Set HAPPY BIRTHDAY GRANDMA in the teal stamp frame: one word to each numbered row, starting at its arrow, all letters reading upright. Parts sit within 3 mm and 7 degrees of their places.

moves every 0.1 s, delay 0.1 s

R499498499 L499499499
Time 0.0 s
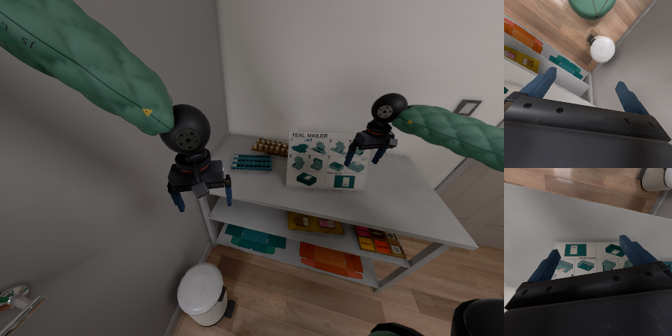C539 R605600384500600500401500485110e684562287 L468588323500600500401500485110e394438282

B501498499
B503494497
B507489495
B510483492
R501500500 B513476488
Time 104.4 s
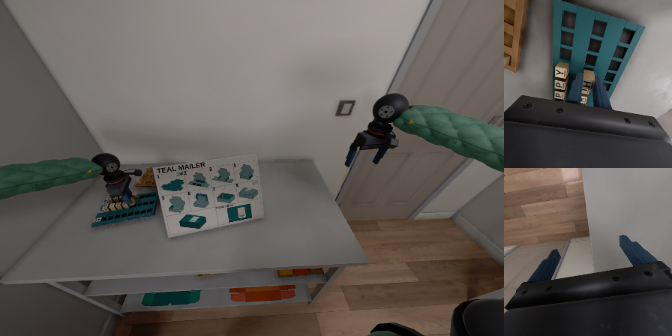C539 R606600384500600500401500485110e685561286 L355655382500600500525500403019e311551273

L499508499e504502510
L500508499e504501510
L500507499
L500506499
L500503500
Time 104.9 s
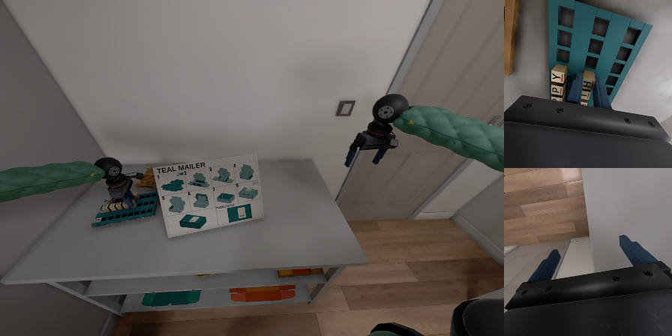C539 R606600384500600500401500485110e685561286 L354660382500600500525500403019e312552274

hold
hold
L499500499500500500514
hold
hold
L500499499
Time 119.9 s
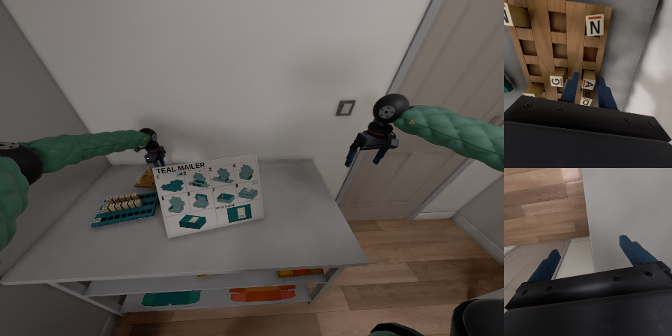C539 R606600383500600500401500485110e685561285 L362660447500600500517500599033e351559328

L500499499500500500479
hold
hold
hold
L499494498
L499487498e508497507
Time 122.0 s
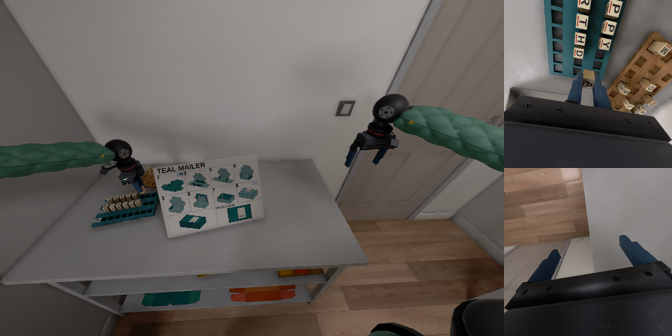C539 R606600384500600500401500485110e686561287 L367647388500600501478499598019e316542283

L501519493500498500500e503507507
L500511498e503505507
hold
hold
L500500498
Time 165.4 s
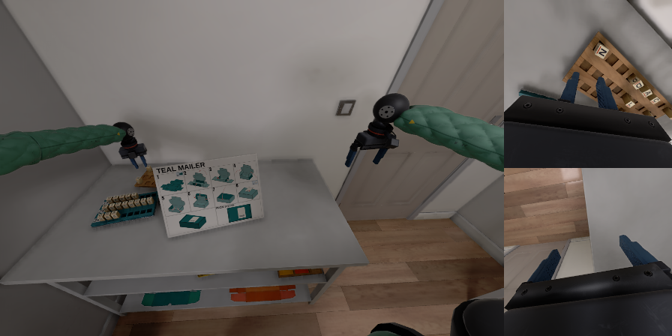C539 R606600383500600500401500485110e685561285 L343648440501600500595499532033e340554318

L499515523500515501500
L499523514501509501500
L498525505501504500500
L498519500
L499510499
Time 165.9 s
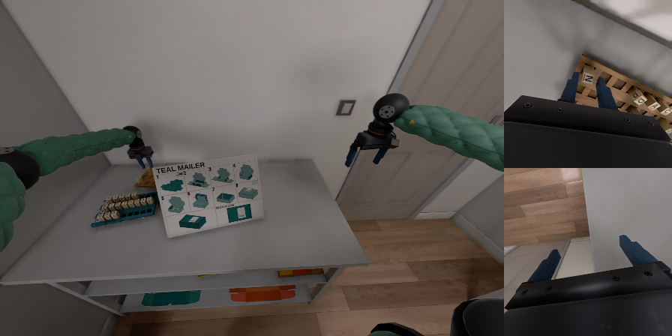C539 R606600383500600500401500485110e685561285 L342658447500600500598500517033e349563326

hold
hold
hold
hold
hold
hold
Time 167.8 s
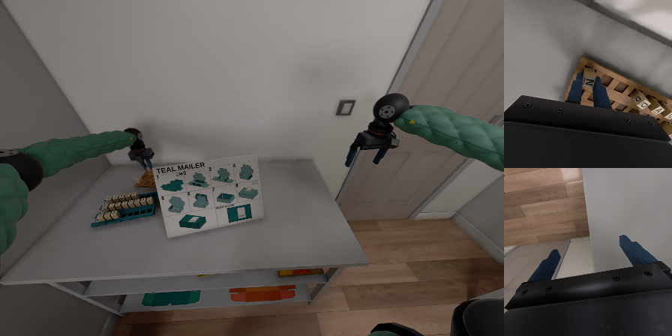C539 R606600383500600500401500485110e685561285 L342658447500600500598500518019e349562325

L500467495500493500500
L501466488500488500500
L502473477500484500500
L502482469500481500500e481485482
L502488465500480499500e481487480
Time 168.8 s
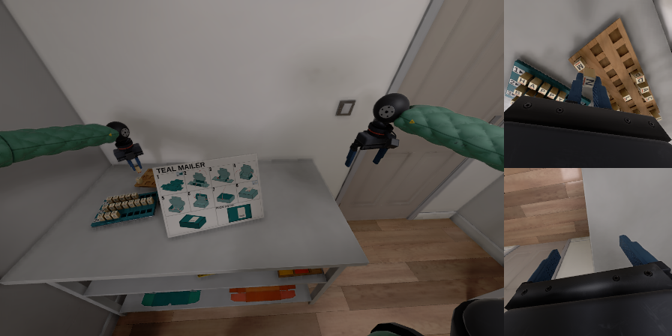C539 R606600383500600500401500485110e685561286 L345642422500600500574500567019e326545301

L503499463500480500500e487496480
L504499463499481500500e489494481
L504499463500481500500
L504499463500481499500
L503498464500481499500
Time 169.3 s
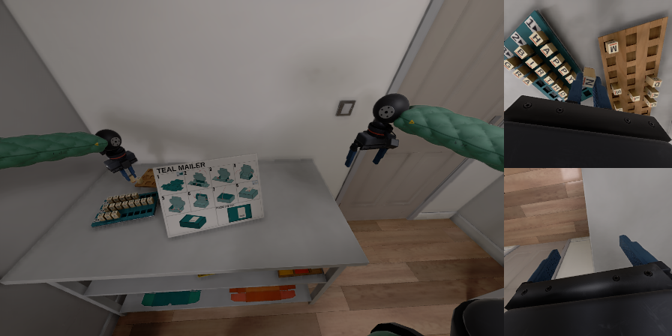C539 R606600383500600500401500485110e685561286 L348642403500600500545500589019e317542285

L503499463499480500500
L504500463499481500500
L504501463500481500500
L504502464500481500500e492501480
L504504464500481499500e493502481
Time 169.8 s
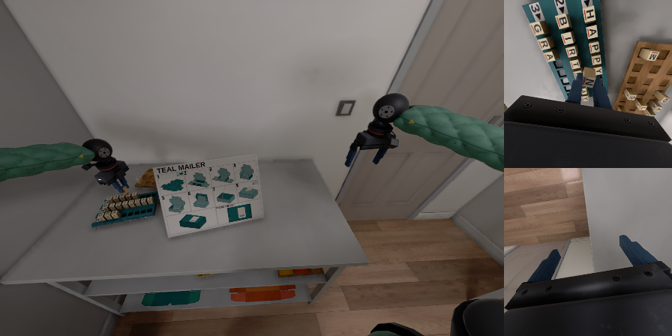C539 R606600384500600500401500485110e686561286 L350642384500600500511500599019e310543270

L504508464500480499500e493504480
L503514469500482500500
L502520477500484500500
L501522486499488500500
L500519493
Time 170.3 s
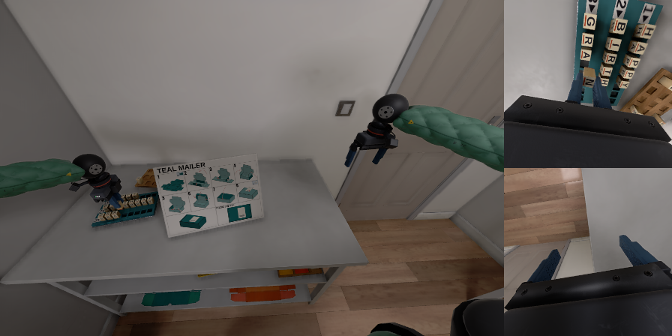C539 R606600384500600500401500485110e685561287 L352650369500600500478500598019e307547261

L500511498
L500503499501500500500
L500499499
hold
hold
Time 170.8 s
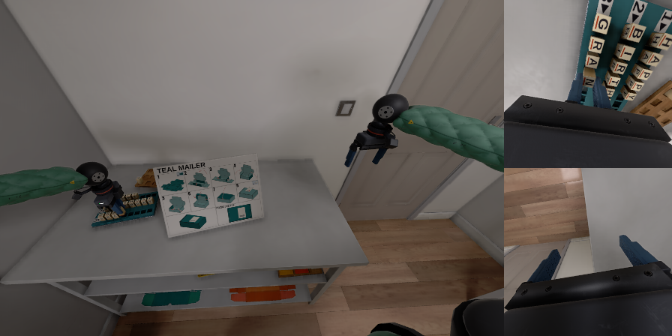C539 R606600384500600500401500485110e686561286 L352654368500600500475500597019e307548261

hold
hold
L501499500
hold
L501498500
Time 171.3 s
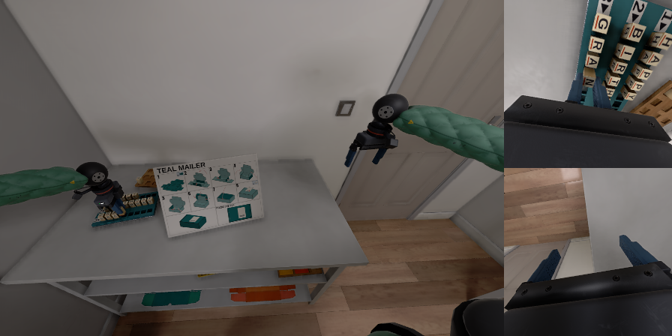C539 R606600384500600500401500485110e686561287 L352654368500600500475500597019e308548261

hold
hold
L499503499
L499506498
L499508498
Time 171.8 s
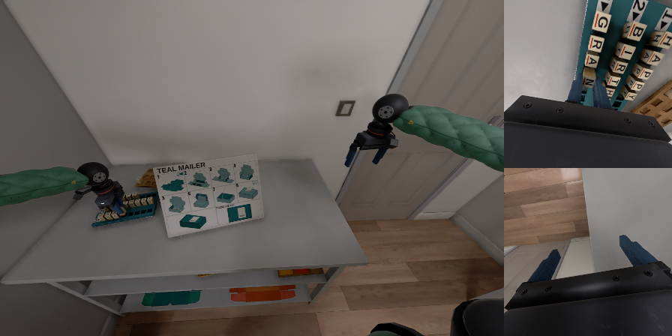C539 R606600384500600500401500485110e685561287 L352656368500600500475500597019e308548262

L500507499
L500507499
L500507499e503500510
hold
L500500499
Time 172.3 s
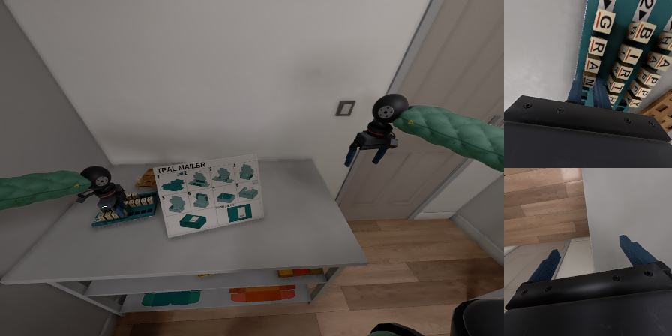C539 R606600384500600500401500485110e686561287 L352660368500600500475500597019e308548263

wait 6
L500499498500500500510
L500499498500500500509
hold
hold
L500495499
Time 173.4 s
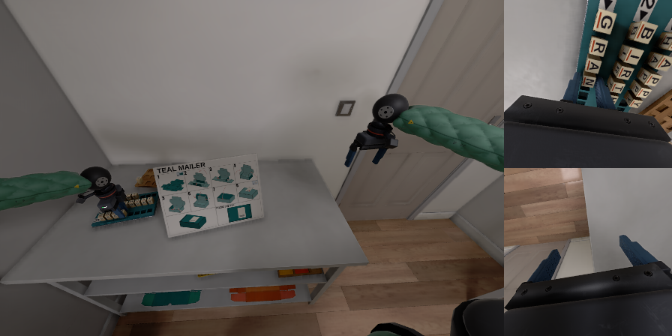C539 R606600384500600500401500485110e685561287 L352660368500600500475500597028e308549263

L500487499
L501478503500502500500
L502473509500507500500
L504475517500512500500
L506482522500517500500e509491526
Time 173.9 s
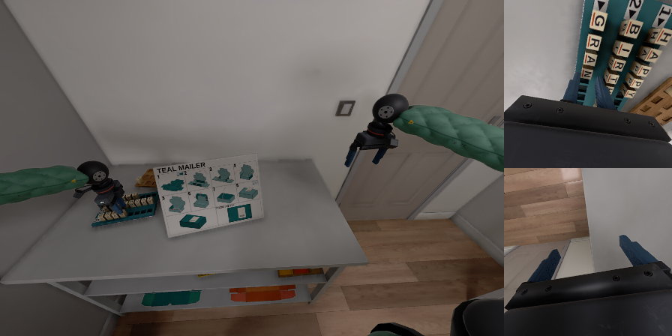C539 R606600384500600500401500485110e686561287 L353651371500600500482500598028e308546264

L507489524500519500500
L506492525500520500500
L507494525500520500500
L507495525500520500500
L507496526500520500500
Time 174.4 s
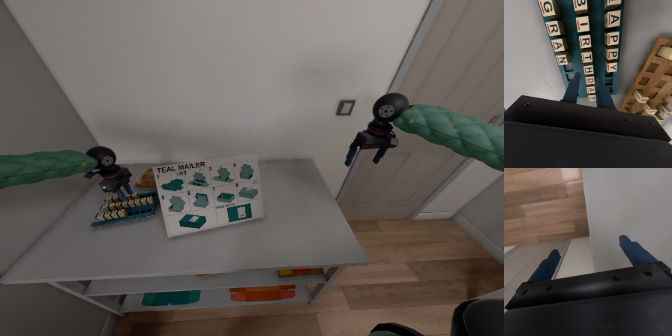C539 R606599384500600500401500485110e685561286 L356646384500600500517500599028e313543276

L507497526500520500500
L507499525501520500500
L507499525501520500500e516500532
L506499525500519500500
L507498526500520500500
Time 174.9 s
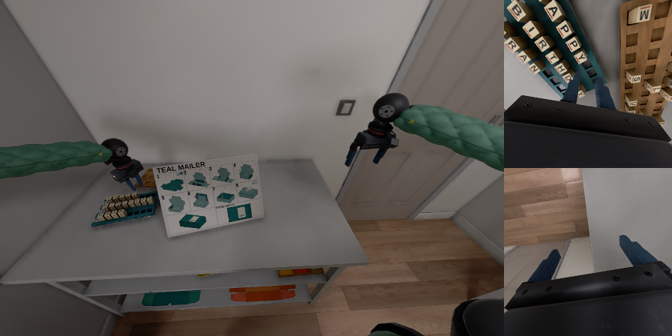C539 R606600383500600500401500485110e686561286 L360646398500600500552500585028e319543290

L506499525501519500500
L506498525501519500500
L507499526500520500500
L507499525500520500500
L507499526501520500500
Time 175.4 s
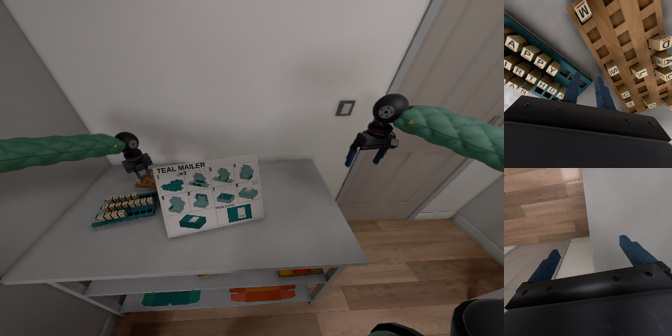C539 R606600383500600500401500485110e685561286 L364646413500600499580500560028e327545302

L506499525501519500500
L506498525500519500500e522506528
L506498526500520500500e524505529
L507499526501520500500
L507501525501520500500
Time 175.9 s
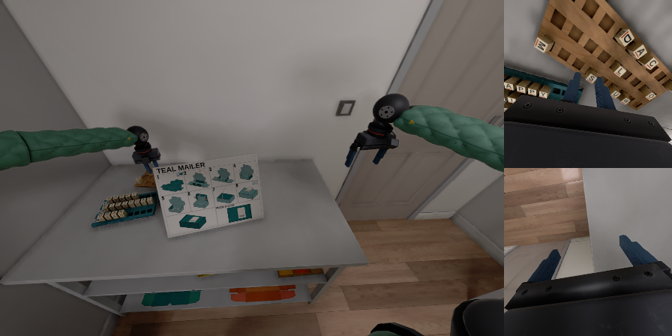C539 R606600383500600500401500485110e685561286 L367646427500600499596500528028e336547313

L506502525500520500500
L506502525500520500500
L506504524501519500500
L506507524501519500500
L505513520500517500500
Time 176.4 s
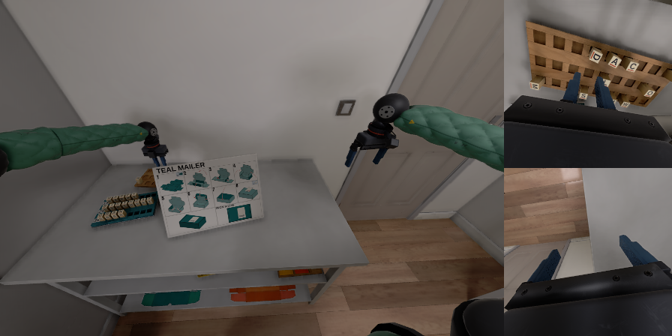C539 R606600383500600500401500485110e685561285 L371648441500600500600500491028e346553324

L504522514500512500500
L501525507501506500500
L499520501
L499511499
hold
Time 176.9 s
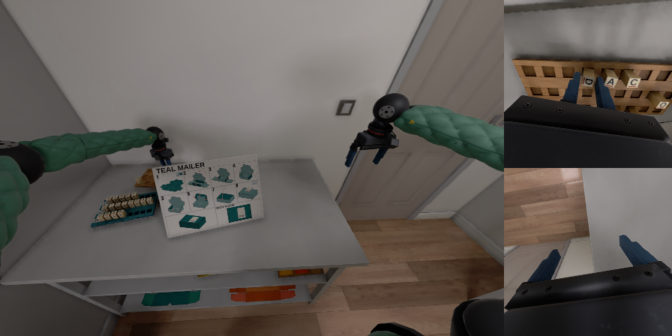C539 R605600383500600500401500485110e685561285 L372659446500600500597499476028e352560328

hold
hold
hold
L499499499500500500484
hold
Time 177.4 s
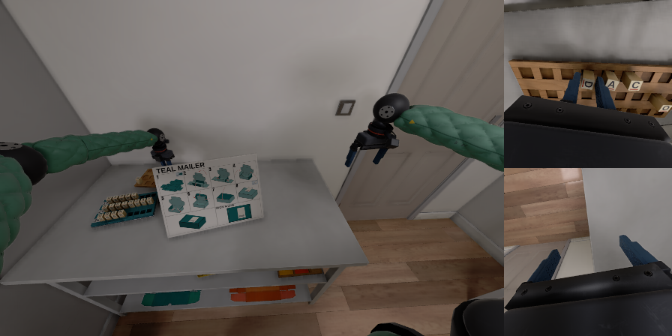C539 R606600383500600500401500485110e685561285 L372660447500600500597500477028e352560328

hold
hold
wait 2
L499494498500500500490
L499487498
L499478498500497500500
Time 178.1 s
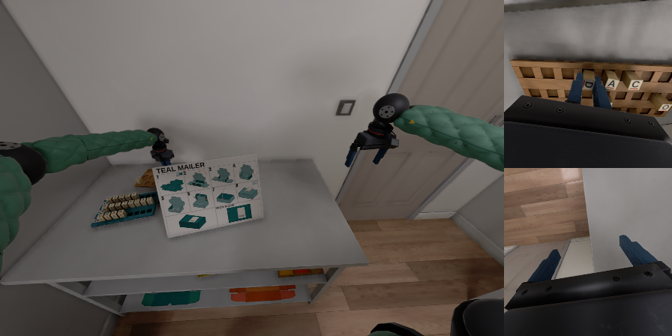C539 R606600383500600500401500485110e685561285 L372658446500600500597500477019e351559328

L500471497500493500500
L498469492500489500500
L496475484500484500500e493486495
L495482478500481500500
L494486475500481500500
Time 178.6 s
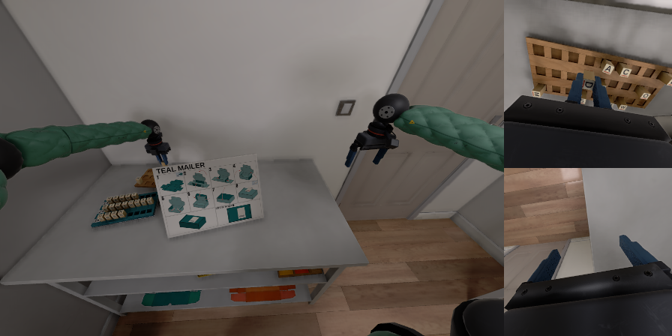C539 R605600383500600500401500485110e685561285 L371645441500600500600500500019e345550322

L494491472500481500500
L494494472500481500500
L494495472500481499500
L494495471500481499500
L494497470499481500500
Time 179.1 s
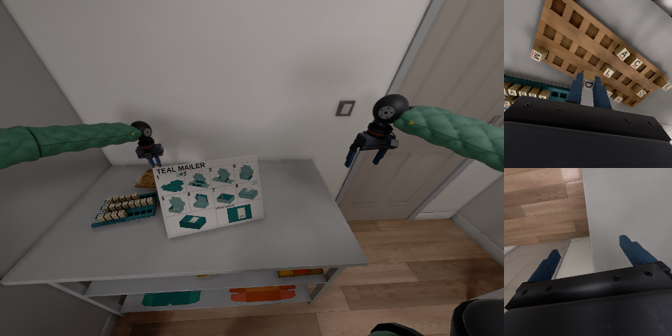C539 R606600383500600500401500485110e685561285 L368642427500600501594500534019e334546311

L494499471499481500500e490497487
L494499472500481500500e490495486
L494499472500481500500
L493499472500481500500
L493499471500481499500
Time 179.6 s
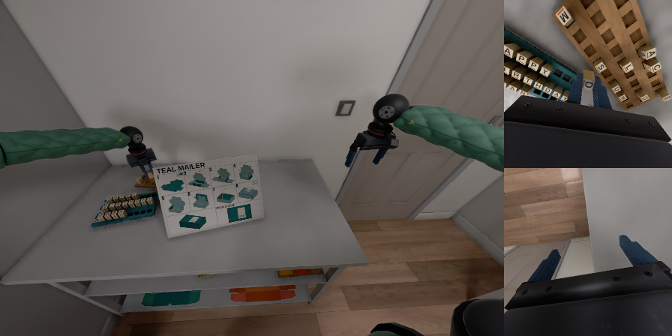C539 R606600383500600500401500485110e685561286 L366642412500600500576500565019e326542300

L493499471500481499500
L494499471500481500500
L494499471499480500500
L494499471499480500500
L494499472500481500500e492500485
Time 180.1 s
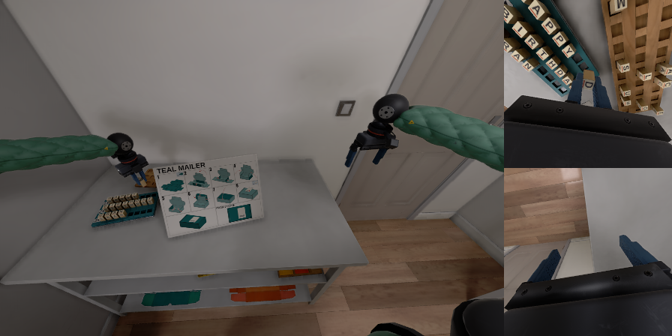C539 R606600383500600500401500485110e685561286 L363642397500600500547500588019e318542287

L495499472500482500500e492499484
L494499471500481500500e492499483
L494500471500481500500
L494502472500481500500
L494503472500481500500
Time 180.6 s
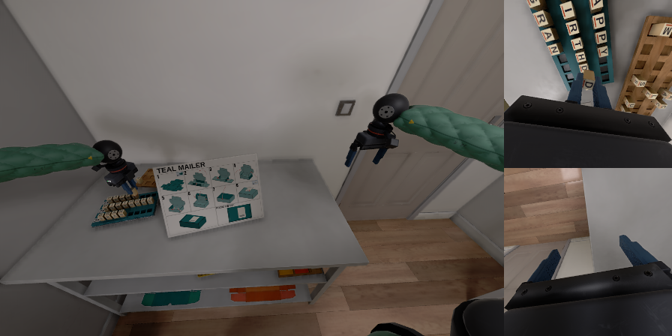C539 R606600384500600500401500485110e685561286 L360642383500600500514500599019e312541275

L494506472500481499500
L495508473500481499500
L495512477499482500500
L496518482499484500500e499504498
L498520489500489500500
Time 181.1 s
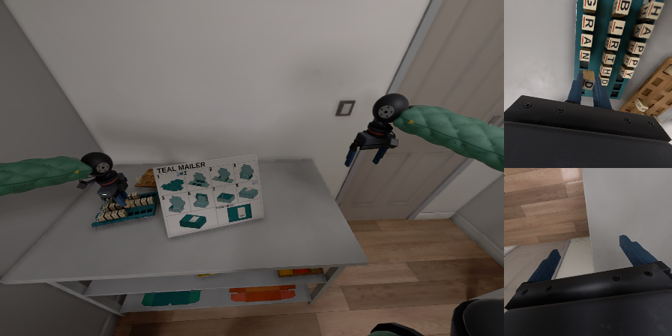C539 R606599384500600500401500485110e686561287 L358649371500600500481500598019e309544265

L499517495500494500500
L500511498
hold
hold
L500498499
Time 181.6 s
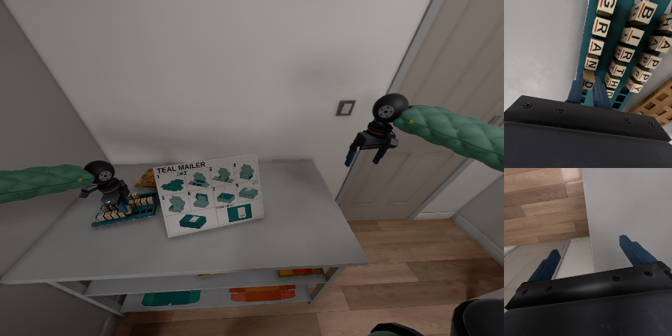C539 R606600384500600500401500485110e685561286 L357654369500600499475501597019e309546265

hold
L500501500
L499504500e501506505
L499507499e501510505
L499509498e501511505
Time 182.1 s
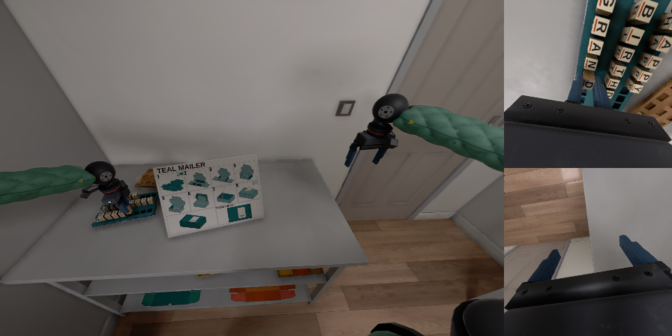C539 R606600384500600500401500485110e685561287 L357656370500600500476501597019e309548265

L500508499e502509507
L500507499501500500500
L500505499
hold
hold
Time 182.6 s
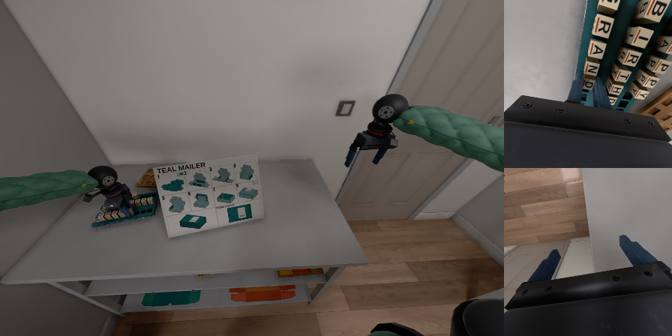C539 R606600384500600500401500485110e685561287 L357660370500600500476500597019e309551266

hold
L499499499500500500514
hold
L500499499
hold
L500494499
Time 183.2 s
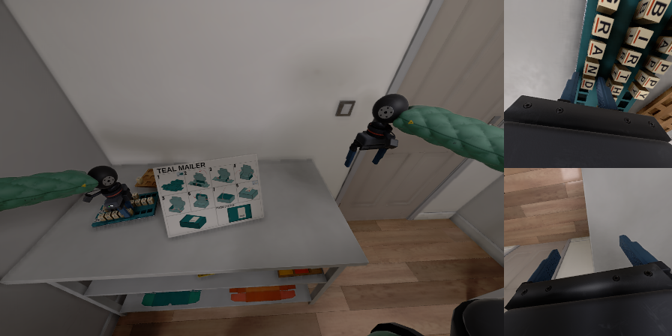C539 R606600384500600500401500485110e685561287 L357660370500600500476500597033e309551266

L500487499
L499479502500502500500
L497475506500507500500
L496477511500512500500
L495484515500516500500
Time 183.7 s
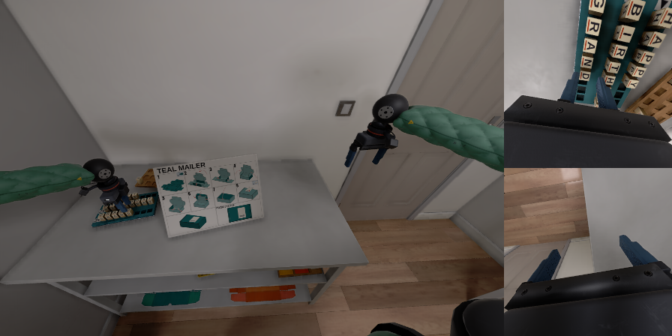C539 R606600384500600500401500485110e685561287 L356651373500600500485500599033e308549265

L495489517500519500500e507496520
L495492518500520500500e507496520
L494494518500520500500e508498522
L494495517500520500500e508497521
L494496518500520500500e508500521
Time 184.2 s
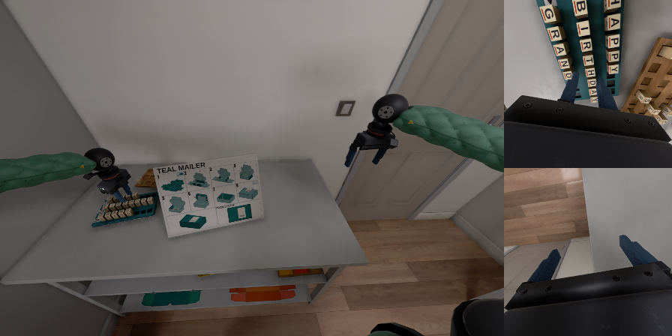C539 R606600384500600500401500485110e685561286 L353647382500600500521500598033e311546272

L494496519501519500500e508500520
L494497518501519500500
L494498518500520500500
L494499518500520500500
L494499519500520500500
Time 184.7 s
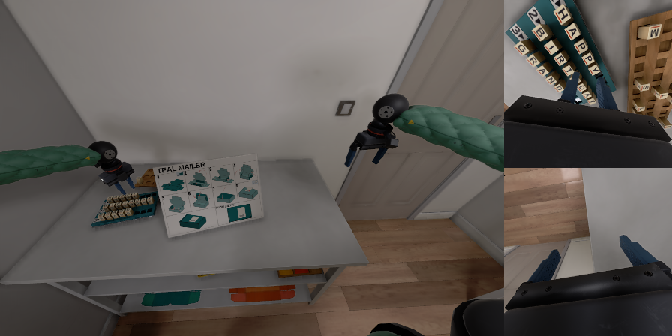C539 R606600384500600500401500485110e685561286 L350646393501600500555500584033e314546279

L494498519501519500500
L494498518501519500500
L494499518500520501500
L494499518500520501500
L494499518500519500500
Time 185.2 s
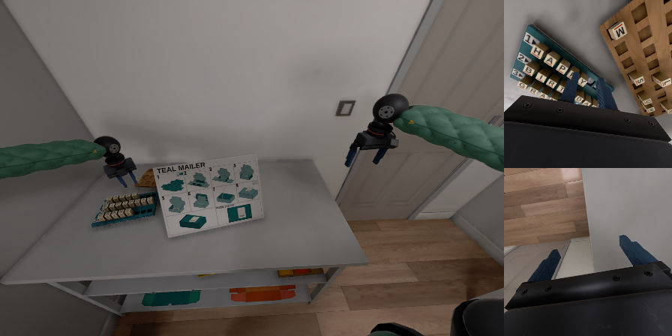C539 R606600383500600500401500485110e686561286 L347646403500600500581500558033e318548287

L494499518500519500500e512504521
L494500518501520500500e513502523
L494501518501520500500
L493502518500519500500
L494504518500519500500
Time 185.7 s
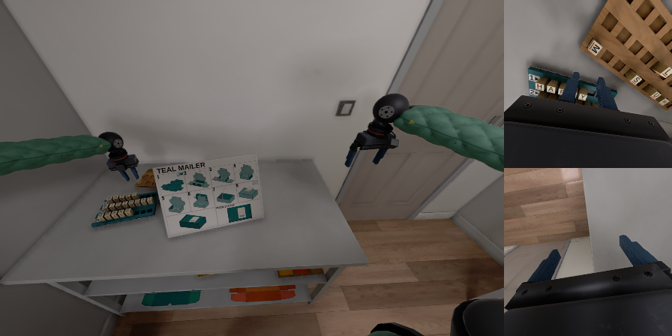C539 R606600383500600500401500485110e685561286 L344647413500600500597500526033e323549296

L494505518500520500500
L495505517501520500500
L496512514501517500500
L496521509500511500500
L497524505500506500500
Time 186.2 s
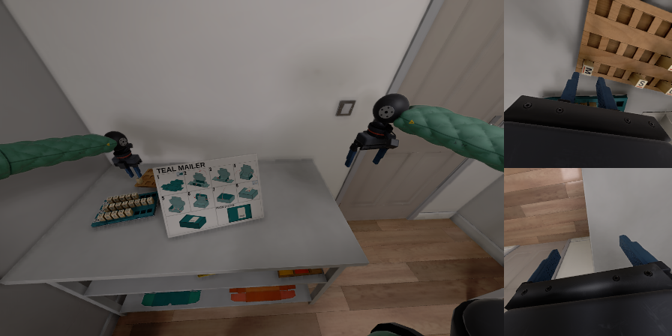C539 R606600383500600500401500485110e685561286 L341654422500600499600500495033e328554303

L498520502
L500511500
L500504498
hold
hold
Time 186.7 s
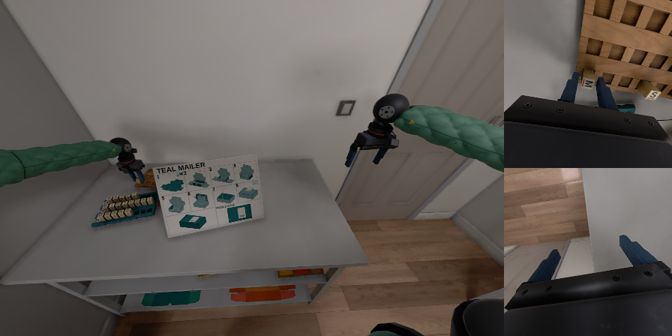C539 R606600383500600500401500485110e686561286 L341660422500600500600500493033e329557304

hold
L499499499500500500479
hold
hold
hold
L500498499
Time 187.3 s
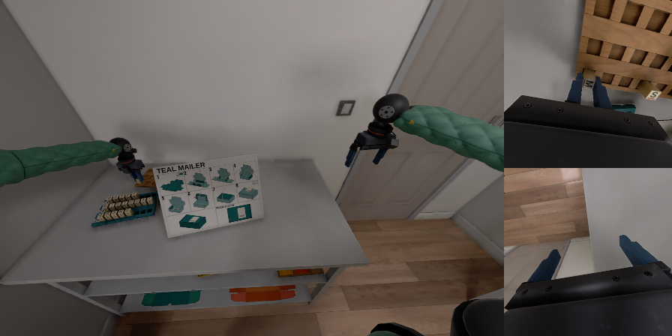C539 R606600383500600500401500485110e686561286 L341660422500600500600500493019e329557305

hold
L500495499
L499488499500500500490
L499479499500498500500
L500471498500494500500e502489503
L502472495500489500500e501488500
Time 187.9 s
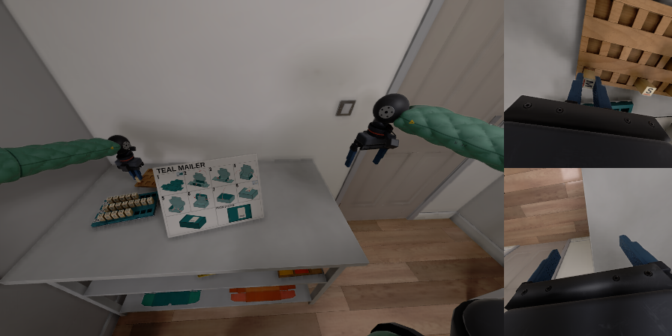C539 R606600383500600500401500485110e686561285 L341654422500600500600500495019e328553303

L504476490500484500500e499489498
L505484484500481500500
L506488482500481500500
L507490481500481500500
L508491480500481500500
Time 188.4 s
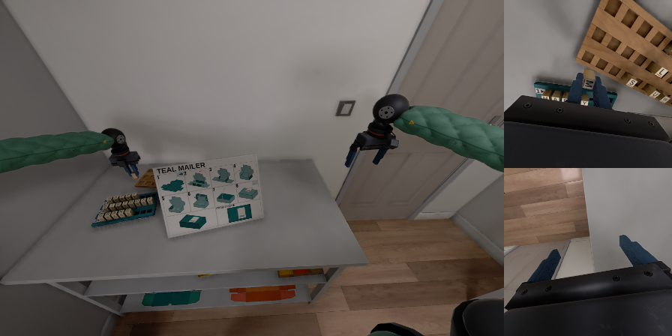C539 R606600383500600500401500485110e686561286 L344645416500600500597500526019e323548296

L509494479500481500500
L508495478500481499500
L509496479500482499500
L509497478500481500500
L509498479499481500500e498497496
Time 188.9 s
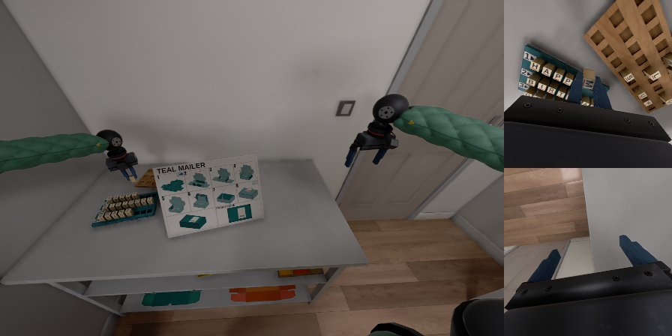C539 R606600383500600500401500485110e686561286 L349642406500600500582500557019e318546288

L508499478499481500500
L509499479500481500500
L509499479500481500500
L508499478500481499500
L508499478500481499500
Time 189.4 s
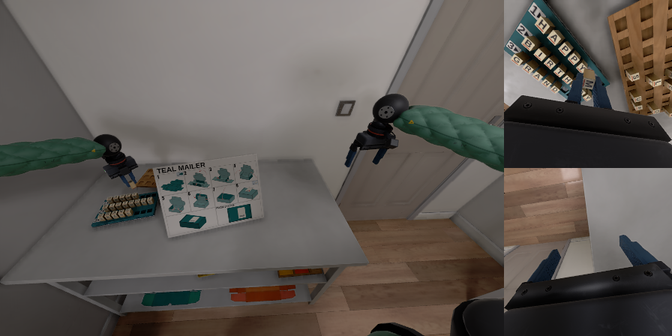C539 R606600383500600500401500485110e685561286 L354642395500600500557500583019e315545280

L509499478500481500500
L509500479500482500500e498498495
L509501479500482500500
L508501479500481500500
L508503479500481500500
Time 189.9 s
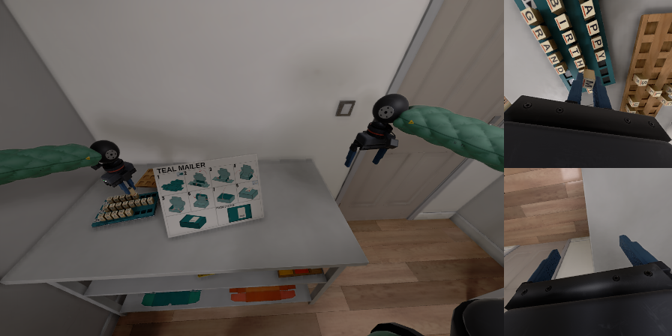C539 R606600384500600500401500485110e685561286 L359643384500600500525500597019e312544273

L509504479500481500500
L508505480500482500500
L508507480500481499500
L507511483500482499500
L505517487500483500500e502504506
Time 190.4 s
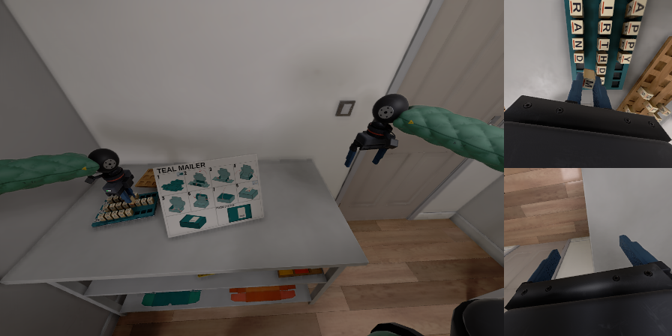C539 R606600384500600500401500485110e685561287 L363646374500600500490500599019e309547267

L503519493500488500500
L501516497500494500500
L500511498
hold
hold
